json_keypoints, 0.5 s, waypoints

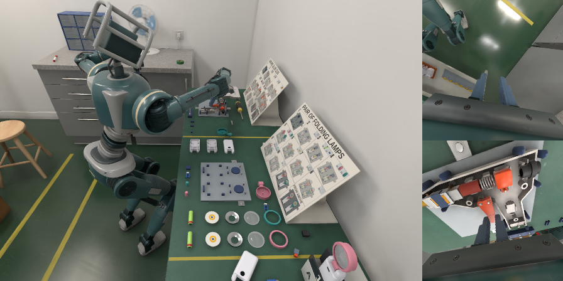R 546 -55 41, -24 24 -94, -73 -68 1, 13. L 330 409 122, 0 0 -100, 43 90 0, 27. Base. Camera -365 -892 695, 59 53 -61, 69 -72 4
{"right": {"points": [575.3, -84.1, 153.7, 558.1, -43.9, 40.8, 534.4, -66.2, 41.2]}, "left": {"points": [330.4, 409.0, 241.7, 340.5, 430.5, 121.7, 320.1, 387.9, 121.6]}, "base": [0.0, 0.0, 0.000]}

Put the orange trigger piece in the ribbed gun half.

{"right": {"points": [574.2, -84.0, 149.5, 552.5, -48.0, 36.6, 537.9, -61.7, 36.9]}, "left": {"points": [330.6, 408.8, 241.9, 340.7, 430.3, 121.9, 320.3, 387.7, 121.9]}, "base": [0.0, -0.1, 0.000]}
